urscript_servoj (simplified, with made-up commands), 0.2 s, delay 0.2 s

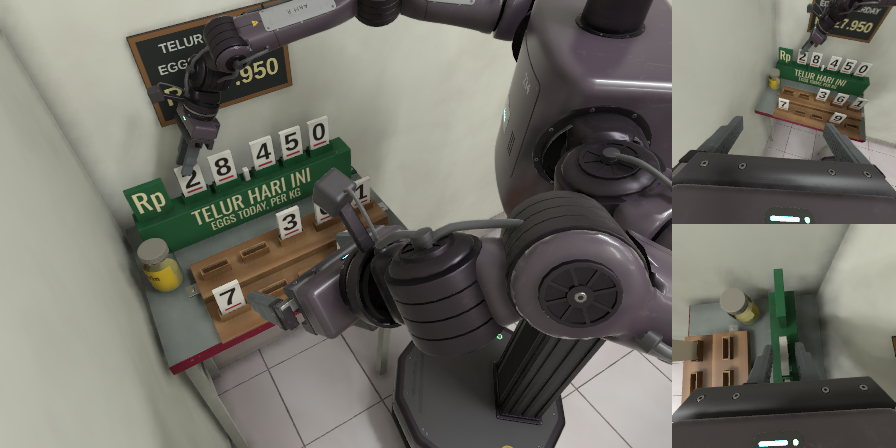R joints 98 5 -119 40 -45 24 101, 756 -42 198, 39 31 -87, 63 -78 0, 30. L joints 75 125 -49 132 -47 39 -89, 389 348 420, 63 -46 -63, -62 -78 -4, 110. Torso joints 814. Base. Camera 294 621 809, 14 -65 -74, -99 -17 -4
right: servoj([1.7107, 0.0911, -2.0735, 0.6970, -0.7768, 0.4217, 1.7689])
right: rq_move(186)
left: servoj([1.3073, 2.1902, -0.8515, 2.3045, -0.8138, 0.6750, -1.5614])
left: rq_move(0)
set_torso([0.814])
set_base([0.000, 0.000, 0.0000])

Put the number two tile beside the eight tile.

right: servoj([1.8337, 0.1146, -2.0439, 0.8448, -0.8452, 0.4013, 1.8507])
right: rq_move(93)
left: servoj([1.3076, 2.1909, -0.8535, 2.3047, -0.8128, 0.6745, -1.5625])
set_base([0.000, 0.000, 0.0002])
